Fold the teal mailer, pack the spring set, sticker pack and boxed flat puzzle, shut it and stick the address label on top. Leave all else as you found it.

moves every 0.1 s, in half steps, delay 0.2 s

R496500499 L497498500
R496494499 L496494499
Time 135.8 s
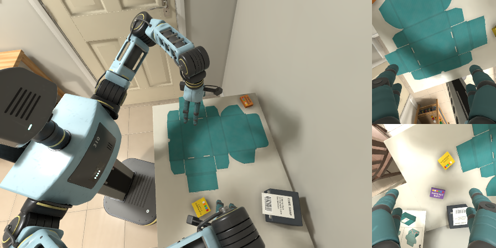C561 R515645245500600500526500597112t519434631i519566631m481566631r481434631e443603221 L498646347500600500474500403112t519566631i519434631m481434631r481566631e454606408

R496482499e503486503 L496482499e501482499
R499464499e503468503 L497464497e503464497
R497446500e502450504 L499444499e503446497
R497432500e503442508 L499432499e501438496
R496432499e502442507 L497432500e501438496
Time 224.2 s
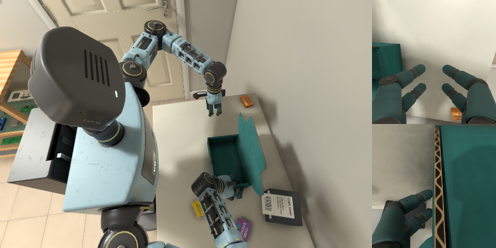C561 R542706283568573508487501599007t518491628i519514627m481512628r481491628e522630213 L520687369503599486487514598027t518521631i519478631m481478631r481522631e458622422

L615510561509488503500t500528500i500471500m500471500r500529500
L628512571510486504500i500479499r500521499
R496498499500498500500 L624512575511484502500m500489499
R493498499501496499500 L614512577511482502500
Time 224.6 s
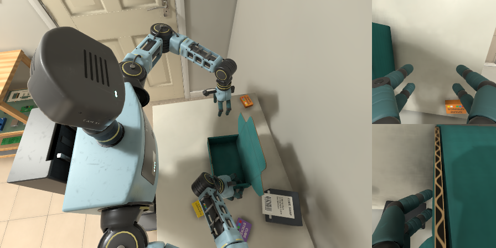C561 R542707283567573508487501599007t518491628i519514627m481512628r481491628e522630213 L533688376502599489483511598078t518548631i519454632m481454632r481546632e464624420

L611512577511480500500
R493500499 L611514577511482500500e586506446
R496500499500498500500 L608526572511484500500
L598538562511488500500
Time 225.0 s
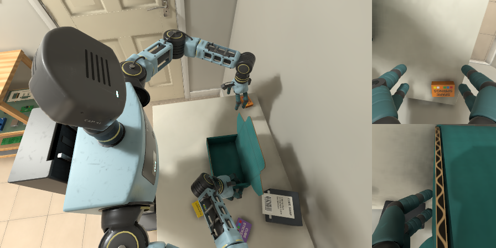C561 R541706283567573510486500599007t518491628i519514627m481512628r481491628e522630213 L550690387500600494475506597089t518553631i519447631m481447631r481552631e477627414

L568560542508492500500
L535572522
Rm500486493 L510560510
L500534503
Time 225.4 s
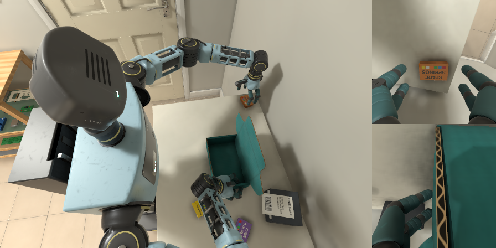C561 R541707283567574510485500599007t518491628i519514627m481512628r481491628e522630213 L568698398499600498467501594089t518553631i519447631m481447631r481553631e491629403

L497512500
hold
hold
hold
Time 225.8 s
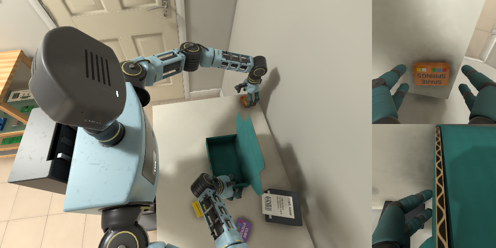C561 R541706283567574510485500599007t518491628i519514627m481512628r481491628e522630213 L568704399500600500467500594089t518553631i519447631m481447631r481553631e493632400

L504498496
L508498494
L510498493
hold
hold
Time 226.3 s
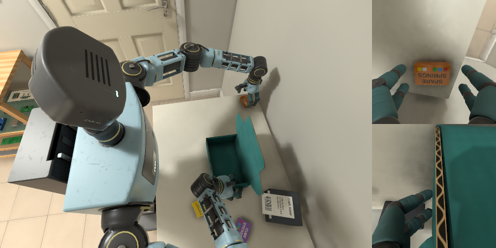C561 R541706283567574510485500599007t518491628i519514627m481512628r481491628e522630213 L569704399500600500467500594089t518553631i519447631m481447631r481553631e494632399

hold
hold
R497498500i500499499m500493497r500506497 L499512499t500495500i500505500m500505500r500495500
R497492500t500501500i500501500m500501500r500501500 L497528500
R496468502500502503500t500498500i500502500m500502500r500498500 L497538500t500495500i500505500r500494500
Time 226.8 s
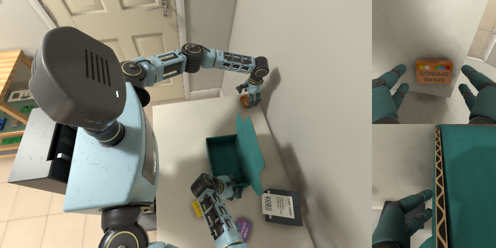C561 R541707283567574510485500599007t518491628i519514627m481512628r481491628e522630213 L570704398500600500467500594089t518553631i519447631m481447631r481553631e495632398

R496438502500504508500t500496500i500504500m500503500r500497500 L497536500t500495500i500505500m500505500r500494500
R493412502497504527500i500503500r500497500 Lt500495500i500505500m500505500r500494500
R490398499493504548500i500499500 L497510497t500495500i500505500m500505500r500495500
R489396498491502568500t500497501i500497501r500496501 Lt500495500i500505500m500505500r500495500
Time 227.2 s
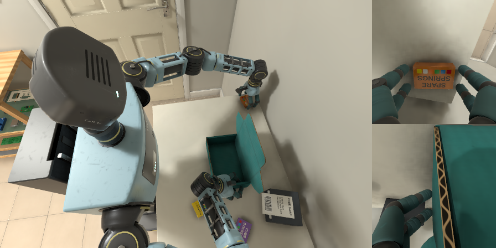C561 R541703284566575509486500599011t518489628i519516627m481515629r481489628e522628212 L570709399500600500467500594078t518547631i519452631m481452631r481547631e496635396

R488402492491500580500t500494502i500500502m500503501r500494501 Lt500495500i500505500m500505500r500495500
R487428461498498572500t500493502i500503503m500504502r500493502e471446446 Lt500495500i500505500m500505500r500495500e504502496
R489460421503496561500t500495502i500504503m500505502r500494502e448472415 L499492499t500498500i500504500m500503500r500497500
R489492386510498545500t500497501i500504502m500504502 L497466497t500495500i500509500m500509500r500492500
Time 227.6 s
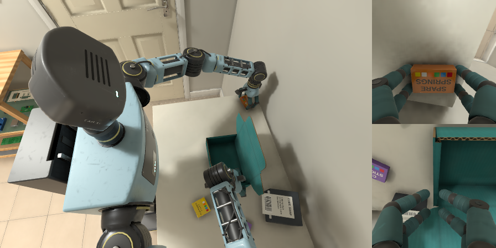C561 R539687283540592504487501599015t518485629i519516628m481516628r481485629e521616207 L570711399500600500467500594068t518541631i519457631m481457631r481541631e496635395

R491512366512498536500t500498501 L496432496t500492499i500515499m500514499r500486499
R490522359514498532500 L490394493500496500500t500491499i500515499m500515499r500486499
R491524366512498528500r500499500 L481372485500488500500m500514499r500486499
R493516405 L451388462500464500500e455460559
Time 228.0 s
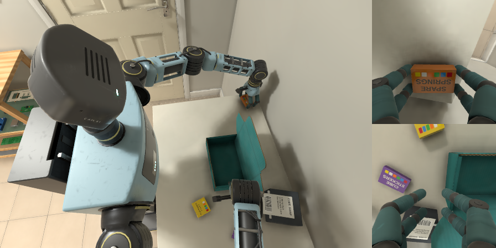C561 R537683268511599508486493599025t518479631i519521631m481521631r481480631e510613191 L570707398500600500467500594065t518540631i519459631m481459631r481540631e495633397

R495508446505500510500 L417420436500440500500e438472566
L384458422499422501500e423486568
L365480422499418501500e414492562
R499500501 L352492430499422501500e408494557
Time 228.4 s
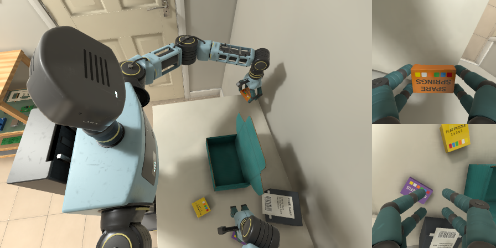C561 R536686251499599514486486598026t518479631i519521631m481521631r481479631e496615180 L564689393501600501453500588064t518539631i519459631m481459631r481539631e488627406

L347498438497430503500e410488550
Re507492504 L349500435497434503500e416492539
L360502424497438503500e436492528
L395500396497444503500
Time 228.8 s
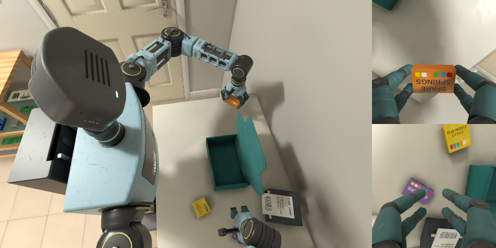C561 R536686250498599514487485598026t518479631i519521631m481521631r481479631e496615179 L542686382501600501420500559064t518539631i519459631m481459631r481539631e473625416

L434500369497450503500
L477502349497460503500
L503502341499466501500
L519502340499472501500
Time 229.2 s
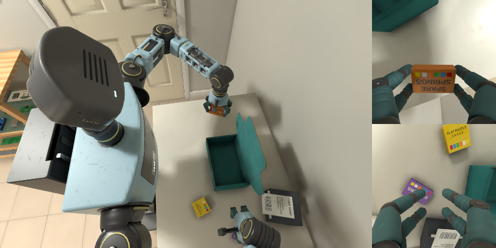C561 R535686250498599514487486598026t518479631i519521631m481521631r481479631e496614180 L524686367501600501405500531064t518539631i519459631m481459631r481539631e468625418

L523500338499474499500e617536401
L525498339499474499500e610530389
L525498339499474499500e599524379
L526498341499474499500e589520367
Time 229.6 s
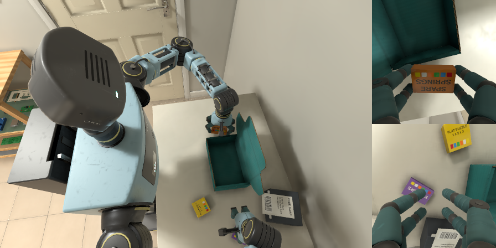C561 R536687250498599514487486598026t518479631i519521631m481521631r481479631e497614180 L526687341499600501401499513064t518539631i519459631m481459631r481539631e486632406

L525500339499474499500e576516360
L525500339499474499500e562514355
L523500349497476497500e548504361
L516500392497482497500e528502400
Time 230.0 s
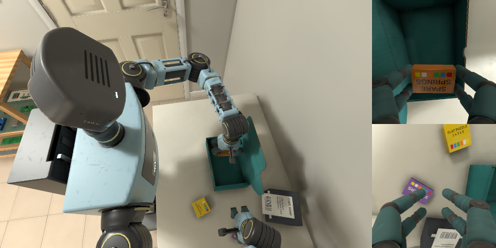C561 R536687250498599514487486598026t518479631i519521631m481521631r481479631e496614180 L530687315499600501400499498064t518539631i519459631m481459631r481539631e502636385

L508500442
hold
hold
hold
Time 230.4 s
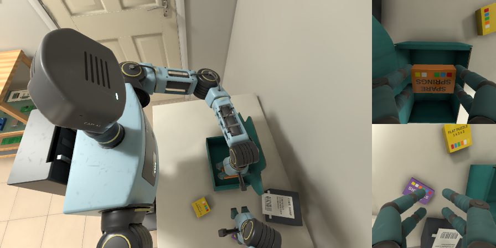C561 R536687250498599514487485598026t518479631i519521631m481521631r481479631e496614180 L534687295500600501401500487064t518539631i519459631m481459631r481539631e508637367

hold
hold
hold
hold
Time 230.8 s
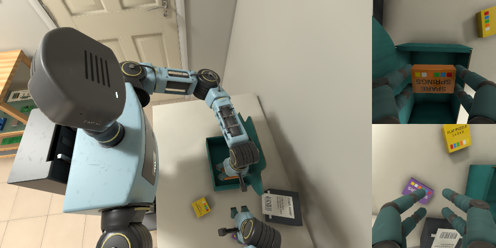C561 R536687250498599514487486598026t518479631i519521631m481521631r481479631e496614180 L534687294500600500401500486064t518539631i519459631m481459631r481539631e508637366

L499498504
hold
hold
hold
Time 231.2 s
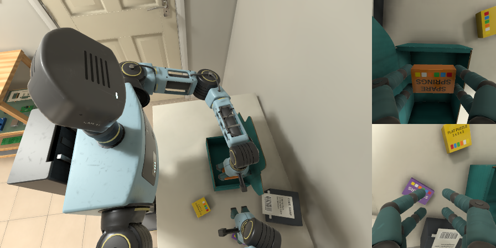C561 R536687250498599514487485598026t518479631i519521631m481521631r481479631e496614180 L534687294500600500401500486064t518539631i519459631m481459631r481539631e508637367

L500526503500502500500
L502556504
L502586504
L499596504
L497586503
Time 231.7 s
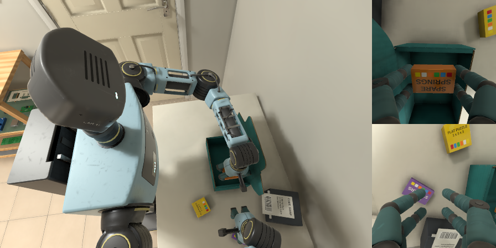C561 R536687250498599514487485598026t518479631i519521631m481521631r481479631e496614180 L534690295500600500401500487064t518539631i519459631m481459631r481539631e508638367

L497568503
L496552502
L499538501
L499524501
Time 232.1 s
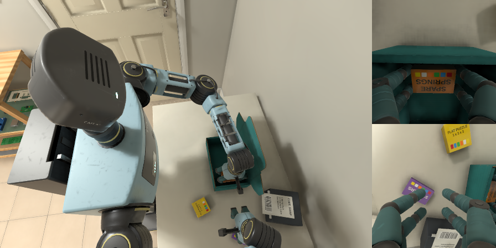C561 R536687250498599514487486598026t518479631i519521631m481521631r481479631e496614180 L534705295500600500401500487064t518539631i519459631m481459631r481539631e505644365

L499512501
hold
hold
R512510487492534500500t500494500i500506500m500506500r500494500 L496498502t500494500i500511499m500510499r500490499
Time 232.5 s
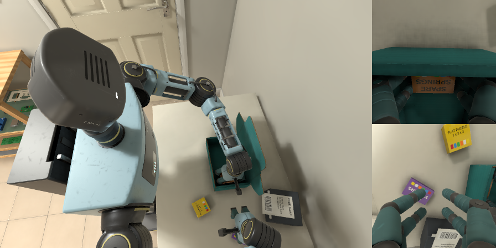C561 R536687250498599514487485598026t518479631i519521631m481521631r481479631e496614180 L534710295500600500401500487064t518539631i519459631m481459631r481539631e504646365

R526524472483568503500t500482500i500518500m500518500r500482500 L497488503t500498500i500504500m500503500r500497500
R537544463477592504500t500471500i500529500m500529500r500471500 L499448501t500501500i500499500m500499500r500501500
R537560463477594504500t500471500i500531500m500531500r500469500 L499402501t500503500i500497500m500497500r500503500e519458509
R527576474483568501500t500481499 L497366506500502500500t500505500i500495500m500495500r500505500
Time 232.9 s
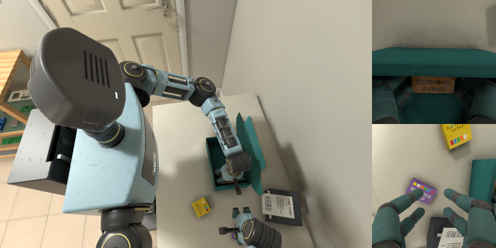C561 R538688248499599511501489599039t518472631i519527631m481527631r481473631e497615180 L534710295500600500401500487065t518540631i519458631m481458631r481540631e504646365

R514584485489540500500 L495360517500510500500t500510500i500491500m500491500r500509500
R503564494 L486394556499534499500t500507500i500495500m500495500r500507500
R499536499499506499500 L481440600498558496500m500498500
Rt500499500 L473478637497578494500
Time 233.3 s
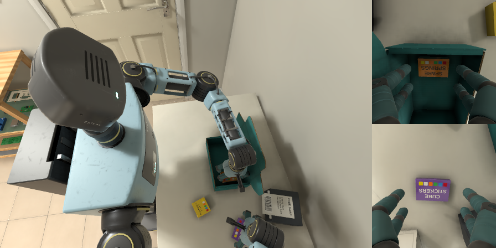C561 R543699243500600501542500591097t518443631i519556631m481556632r481444631e502618184 L534692296500600500401500489077t518546631i519453631m481453631r481545631e507639368

L471496651496588493500
L470502655496592496500e418476646
L468504654497592494500e405468636
L468504654497592494500
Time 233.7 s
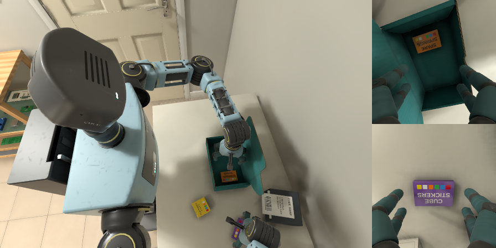C561 R543704243500600500545500589100t518442631i519558631m481558631r481442631e503619184 L531685314503600497403504525083t518550631i519451631m481451631r481549631e502635387

L468504654497592494500
L470504655497592494500
L470504655497592494500
L471504654497592494500
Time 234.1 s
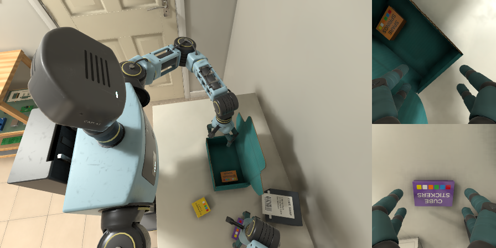C561 R543704243500600500545500589100t518442631i519558631m481558631r481442631e503619184 L526685338505600492429509570083t518550631i519451631m481451631r481549631e485630408

L472504647497586494500
L479502604497562497500
L486500558499534499500
hold
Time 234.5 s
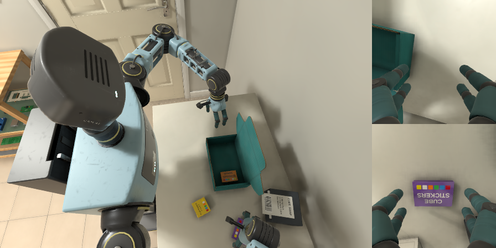C561 R543704243500600500545500589100t518442631i519558631m481558631r481442631e503619184 L522686363503599487473513595083t518550631i519451631m481451631r481549631e463623420

hold
hold
R497498500
hold
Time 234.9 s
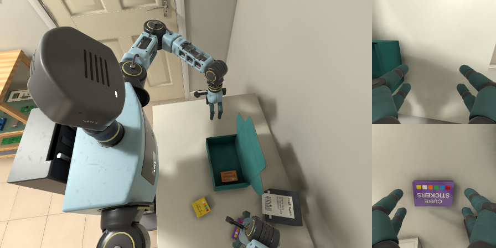C561 R543704243500600500545500589100t518442631i519558631m481558631r481442631e503619184 L520686370502599486487514598083t518550631i519451631m481451631r481549631e458621422

hold
R499498501
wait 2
R493514499t500506500i500495500m500496500r500504500
R490528499500502500500
R490538499t500506500i500495500m500496500r500504500
